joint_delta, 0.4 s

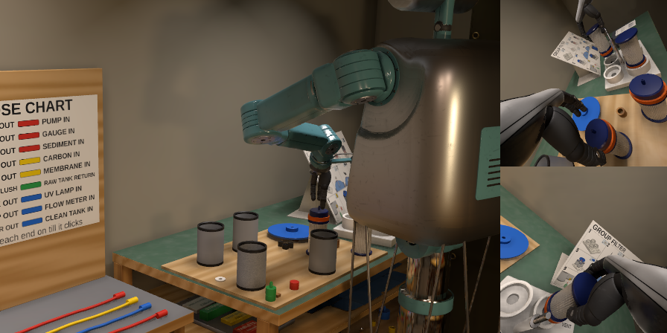R joints 41 43 -34 73 49 -57 4, 576 -371 210, 0 0 -100, 99 14 0, 46, tips 15 15 124, 24 76 126, 7 76 125. L joints 67 13 -98 91 31 -58 66, 447 -45 174, 0 0 -100, -87 49 0, 77, tips 15 -1 124, 24 -92 126, 6 -93 125. Torso joints 488. Base. Camera -934 1183 658, 80 -56 -21, -57 -82 3

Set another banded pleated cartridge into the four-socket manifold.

R494493499486496516495485t501518497i499490498m500489497 L501500500498504502497499t500500500i500499500m500500500 B500500500
